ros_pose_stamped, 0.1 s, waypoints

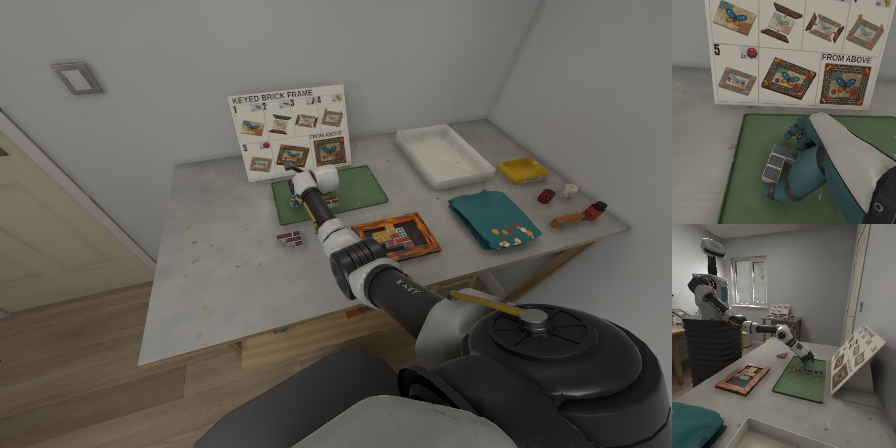R 714 -239 39, 26 43 -87, 85 -53 0, 49, tips 15 3 124, 15 90 125, 6 43 74, -10 40 66, -21 39 60. Base. Camera 74 -41 663, 56 -31 -77, -48 -88 1
pose: {position: {x: 0.7138, y: -0.2392, z: 0.0394}, orientation: {x: -0.845, y: -0.468, z: -0.225, w: 0.127}}
gripper: {position: 0.0487}
thumb: {thumb_x: 0.0150, thumb_y: 0.0032, thumb_z: 0.1243}
index: {index_x: 0.0154, index_y: 0.0903, index_z: 0.1252}
middle: {middle_x: 0.0060, middle_y: 0.0435, middle_z: 0.0739}
ring: {ring_x: -0.0100, ring_y: 0.0402, ring_z: 0.0660}
little: {little_x: -0.0213, little_y: 0.0390, little_z: 0.0598}
base: {forward: 0.0000, left: 0.0000, turn_left: 0.000}

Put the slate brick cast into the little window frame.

pose: {position: {x: 0.7138, y: -0.2392, z: 0.0234}, orientation: {x: -0.846, y: -0.467, z: -0.226, w: 0.127}}
gripper: {position: 0.0481}
thumb: {thumb_x: 0.0151, thumb_y: 0.0036, thumb_z: 0.1240}
index: {index_x: 0.0155, index_y: 0.0905, index_z: 0.1252}
middle: {middle_x: 0.0060, middle_y: 0.0435, middle_z: 0.0740}
little: {little_x: -0.0211, little_y: 0.0391, little_z: 0.0599}
base: {forward: 0.0001, left: 0.0001, turn_left: 0.000}
